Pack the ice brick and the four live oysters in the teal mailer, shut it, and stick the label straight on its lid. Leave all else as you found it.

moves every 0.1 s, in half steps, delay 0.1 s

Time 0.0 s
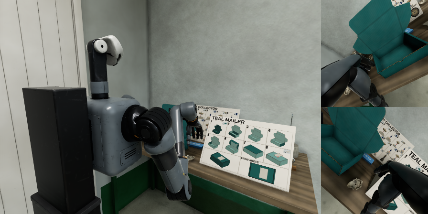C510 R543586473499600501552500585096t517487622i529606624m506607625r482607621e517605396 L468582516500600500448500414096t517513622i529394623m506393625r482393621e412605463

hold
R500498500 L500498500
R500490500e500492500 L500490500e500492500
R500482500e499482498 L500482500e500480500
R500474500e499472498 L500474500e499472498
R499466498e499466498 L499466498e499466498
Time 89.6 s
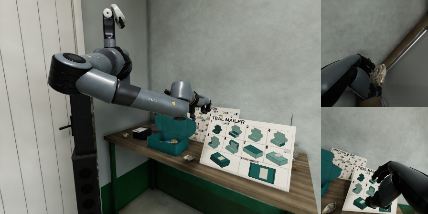C510 R544542435517585550578457546050t517514624i527580625m506580624r487541567e441497360 L493607669484598514434500425041t517478623i527415625m506426625r487458556e417531592

Le515532471
Le520536466
Le524534466
Le528532465
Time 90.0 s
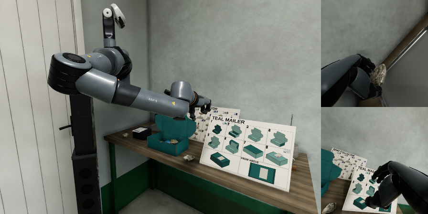C510 R544542435517585550578457546050t517514624i527580625m506580624r487541567e441497360 L493607669485598513434500425040t517477623i527415625m506426625r487458556e420536587

L500500500e533528464
Le537524465
Le538520468
L500500500e542516468
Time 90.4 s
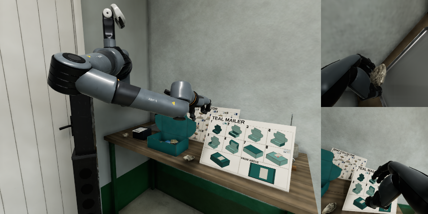C510 R544542435517585550578457546050t517514624i527580625m506580624r487541567e441497360 L493607670485598513434500425040t517477623i527415625m506426625r487458556e426543579

Le543510471
hold
L500500500e512502492
Li501502500m500516495r500499500
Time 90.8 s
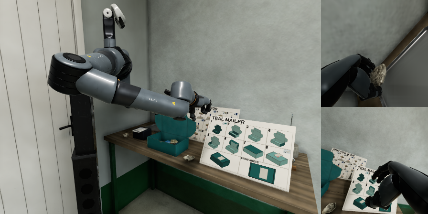C510 R544542435517585550578457546050t517514624i527580625m506580624r487541567e441497360 L493607670484598514434500425040t517477623i527415625m506426625r487458556e434545573

Li501502501
Li501502501
L499498496502502500500i501502500
L485492474506508499500i501502500
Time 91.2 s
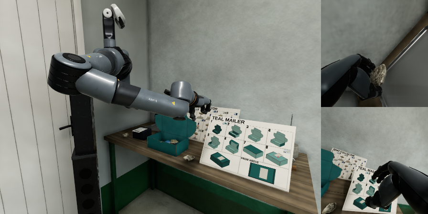C510 R544542435517585550578457546050t517514624i527580625m506580624r487541567e441497360 L493607670484598514434500425041t517477623i527415625m506426625r486457556e435545573

L469488448509514498500i501502500
L455482428511516498500i501502500
L451478417513518499500i501502500
L449476408515522497500i501502500e396522423
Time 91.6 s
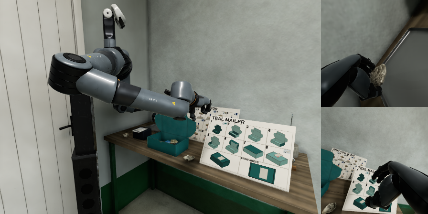C510 R544542435517585550578457546050t517514624i527580625m506580624r487541567e442497360 L486604658487597523426506433040t517477623i527415625m506426625r486457556e423552563

L451476401517524498500i501502500e379506429
L450474392516526500500i501502500e372490432
L454472385516528502500i501502500e373474434
L459470380516530502500i502501500e383460437
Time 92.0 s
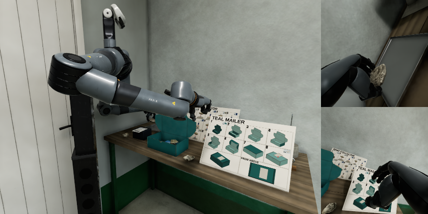C510 R544542435517585550578457546050t517514624i527580625m506580624r487541567e442497360 L475598636494592538415515449040t517478623i527415625m506426625r486457556e397554546

L466470378516530502500i502501500e390448442
L473470375514530503500t500484497i502502500e407446440
L481472375513532505500i502502500e421442441
L491476375513534507500i502502500e432440456
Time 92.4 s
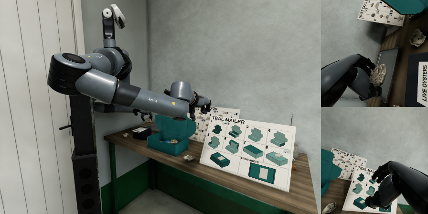C510 R543542435517585550578457546050t517514624i527580625m506580624r487541567e442497360 L468590609502587550406518472041t517478623i527415625m506426625r486457556e374544532

L500478373510536508500i502501500e442444468
L512484374508536510500i502501500e457456480
L528490377506536512500i502501500e474472498
L543498383501538513500i502501500e490494526
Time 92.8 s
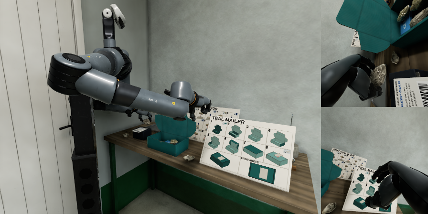C510 R543541435517585550578457546050t517514624i527580625m506580624r487541567e441497360 L469586582510583555401512499041t517478623i527415625m506426625r486457556e362532523

L558506388497542514500i502501500e508516555
L572514397493542515500i502501500
L582522408488542516500t500484496i502502500
L592528420484544515500i502502500
